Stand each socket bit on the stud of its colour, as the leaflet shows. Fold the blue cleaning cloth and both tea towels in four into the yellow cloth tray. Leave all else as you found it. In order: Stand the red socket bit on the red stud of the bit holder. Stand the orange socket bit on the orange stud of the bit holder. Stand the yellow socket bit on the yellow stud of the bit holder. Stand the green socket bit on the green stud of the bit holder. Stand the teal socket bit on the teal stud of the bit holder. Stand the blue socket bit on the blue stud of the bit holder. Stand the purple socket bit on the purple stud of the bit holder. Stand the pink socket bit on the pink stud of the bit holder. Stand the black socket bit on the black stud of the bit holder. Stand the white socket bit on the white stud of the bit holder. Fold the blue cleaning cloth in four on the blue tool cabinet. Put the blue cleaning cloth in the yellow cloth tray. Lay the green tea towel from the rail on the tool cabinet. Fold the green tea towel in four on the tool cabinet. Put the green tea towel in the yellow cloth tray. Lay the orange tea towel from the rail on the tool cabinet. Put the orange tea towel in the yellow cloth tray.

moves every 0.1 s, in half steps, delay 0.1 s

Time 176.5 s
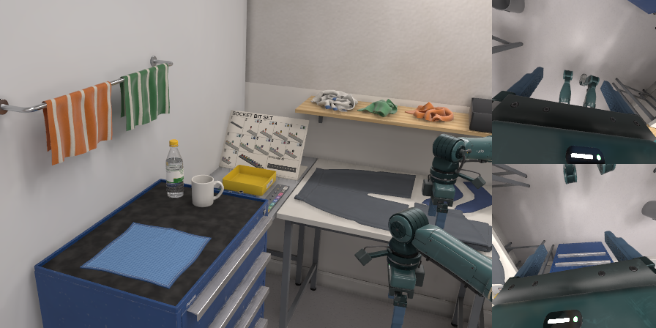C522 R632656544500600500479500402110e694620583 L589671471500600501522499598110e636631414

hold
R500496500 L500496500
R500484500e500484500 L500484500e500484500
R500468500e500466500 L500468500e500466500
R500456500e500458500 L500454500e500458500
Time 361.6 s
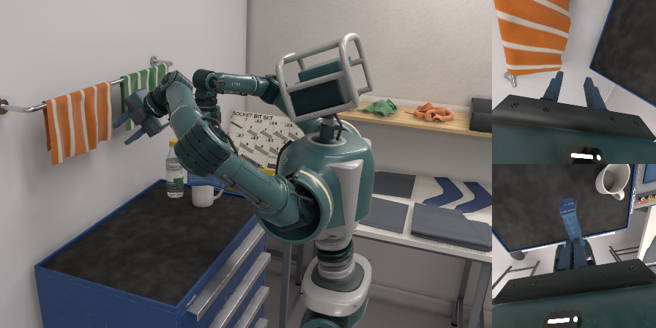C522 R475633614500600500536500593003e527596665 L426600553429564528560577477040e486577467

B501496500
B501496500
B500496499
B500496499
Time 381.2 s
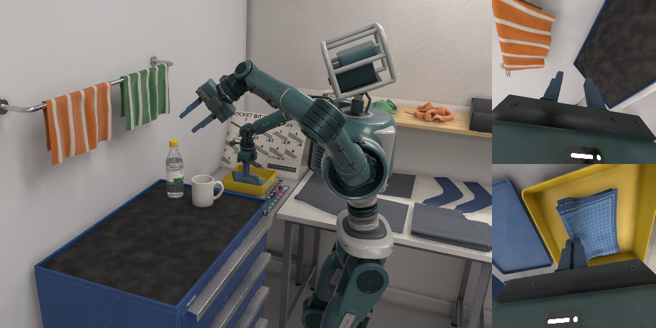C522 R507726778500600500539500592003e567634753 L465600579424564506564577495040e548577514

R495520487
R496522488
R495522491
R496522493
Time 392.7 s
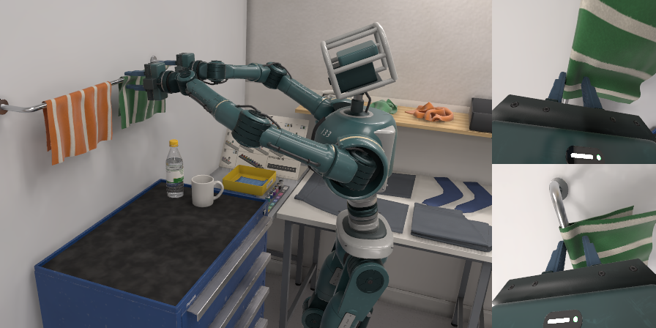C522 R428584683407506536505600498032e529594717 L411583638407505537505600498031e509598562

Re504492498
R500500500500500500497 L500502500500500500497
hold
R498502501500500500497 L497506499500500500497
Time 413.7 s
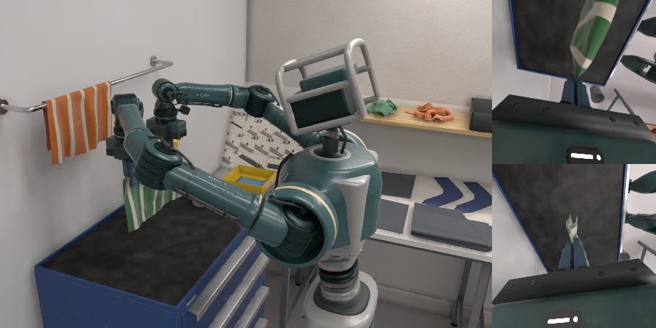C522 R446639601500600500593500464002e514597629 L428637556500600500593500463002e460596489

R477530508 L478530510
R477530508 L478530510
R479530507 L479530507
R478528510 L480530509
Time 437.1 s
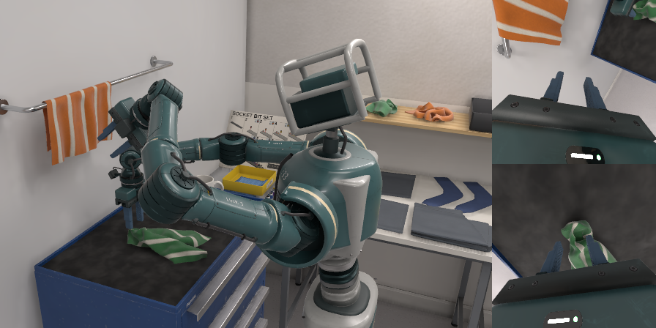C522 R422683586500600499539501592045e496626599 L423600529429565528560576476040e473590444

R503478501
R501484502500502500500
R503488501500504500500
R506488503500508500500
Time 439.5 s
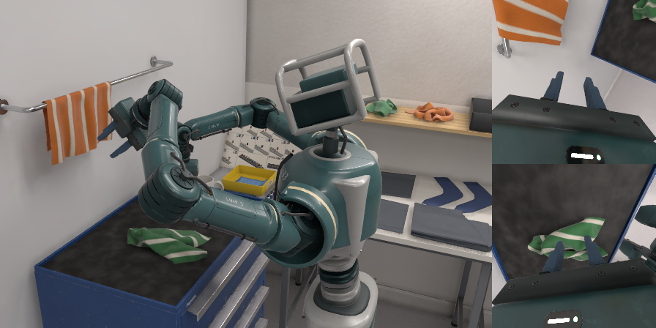C522 R457669598500600500600500496039e518609639 L423600529429565528560576476040e473590444

R535504511500532500500
R528502510499526498500
R522504507499518498500
R511502503502510499500
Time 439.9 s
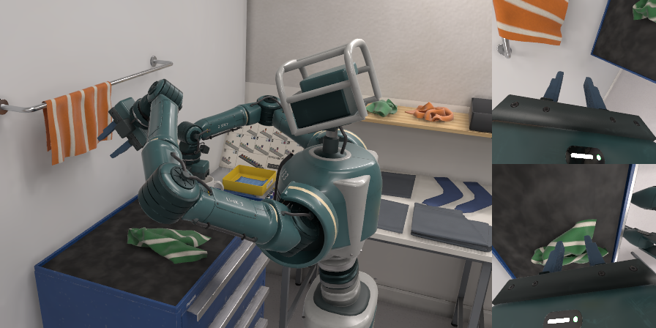C522 R464670600500600499596500474039e523608644 L423600529429565528560576476040e473590444

R503500501
hold
hold
R502506499
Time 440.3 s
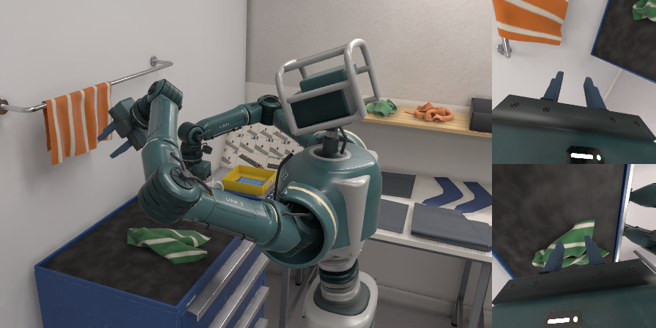C522 R464670600500600500596500471039e524608645 L423600529429565528560576476040e473590444

R503514496498502501500
R506522494498504501500
R507528492500506500500
R509530491500506500500
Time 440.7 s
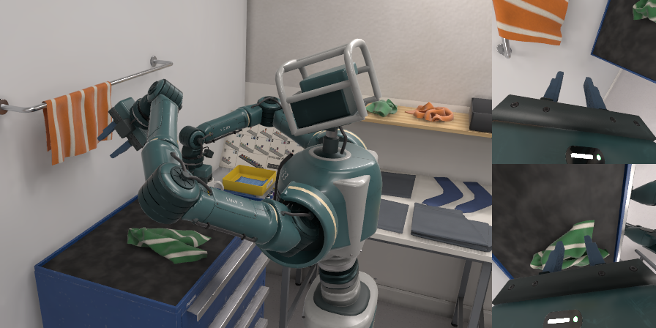C522 R465673599500600500595500469039e524609645 L423600529429565528560576476040e473590444

R509530491500506500497
R507530492499506498497
R508530489499506498500
R509528491500506500500
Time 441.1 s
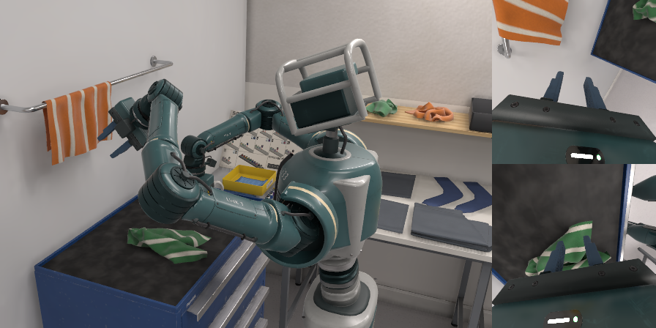C522 R467680597500600499593499464036e523612645 L423600529429565528560576476040e473590444

R509528491500506500500
R507530492500506500500
R507530492500504500500
R507530492500504500500e497506499
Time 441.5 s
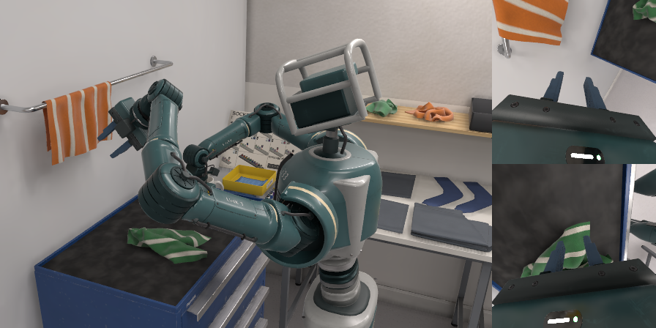C522 R469687595500600499592499460036e522615645 L423600529429565528560576476040e473590444

R507530492500506500500
R505530493
R503530494500502500500
R504532495
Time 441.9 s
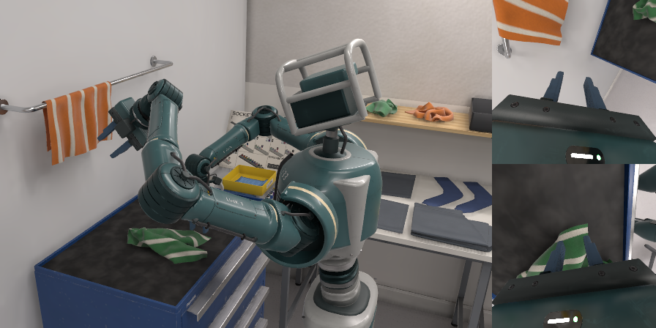C522 R470693593500600500591499458036e521617644 L423600529429565528560576476040e473590444

R504532498
R502524499
R500516500
R500508500
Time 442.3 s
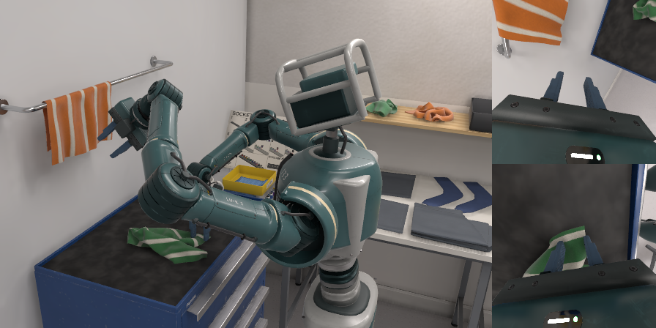C522 R471699593501600500590499457036e520620644 L423600529429565528560576476040e473590444

R500504500500500500497
hold
hold
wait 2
R500504500500500500497
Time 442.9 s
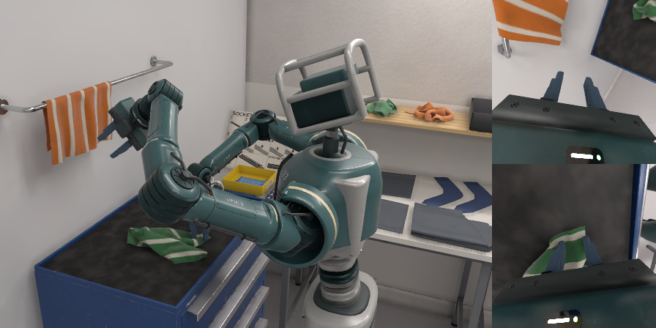C522 R471700593500600500590500457033e520621644 L423600529429565528560576476040e473590444

hold
hold
hold
R502504499499500498497
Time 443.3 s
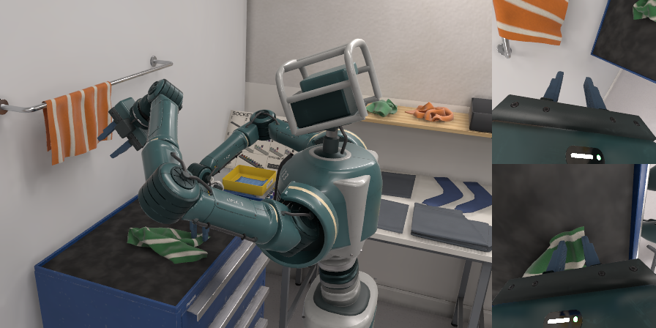C522 R471700593500600500590500457030e520621644 L423600529429565528560576476040e473590444

hold
hold
hold
R503504501500500500497
hold
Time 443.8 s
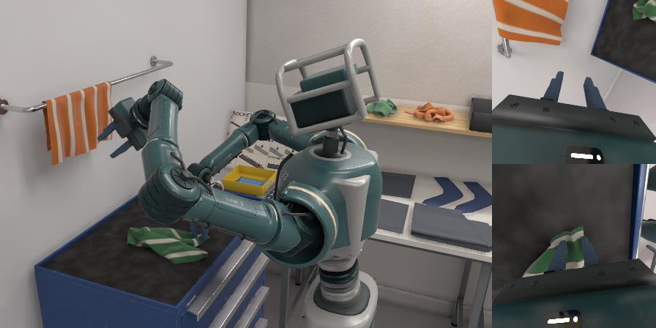C522 R471700593500600500590500457027e520621644 L423600529429565528560576476040e473590444

hold
R500504500
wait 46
R501504502499500498496
hold
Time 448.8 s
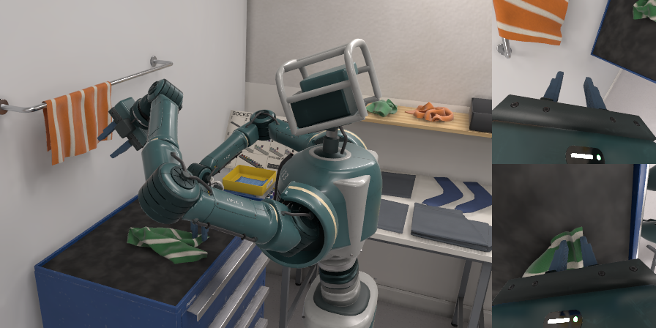C522 R471700593500600500590500457024e520621644 L423600529429565528560576476040e473590444

hold
hold
R502504499500500500497
hold
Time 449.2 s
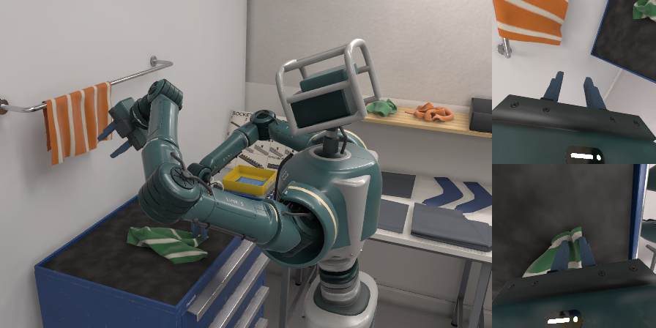C522 R471700593500600500590500457017e520621644 L423600529429565528560576476040e473590444

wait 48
R500504500500500500497
R500504500500500500497
R502504499499500498497
R503504501499500498497
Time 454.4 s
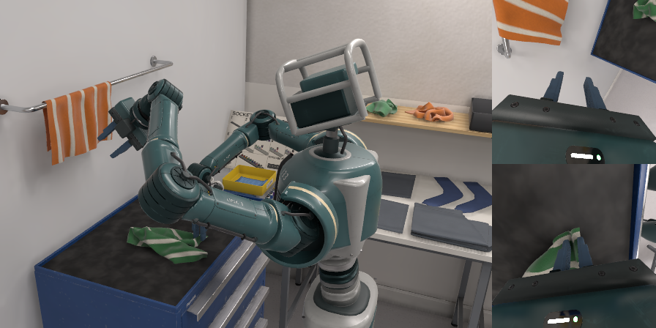C522 R471700593500600500590500457014e520621644 L423600529429565528560576476040e473590444

hold
hold
R500504500500500500497
hold
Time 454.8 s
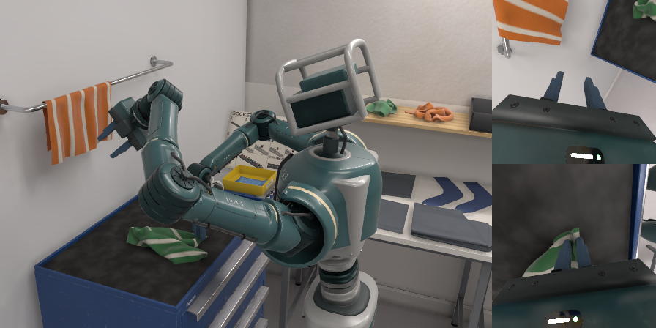C522 R471700593500600500590500457012e520621644 L423600529429565528560576476040e473590444

hold
R500504500499500498497
hold
R503504501500500500506
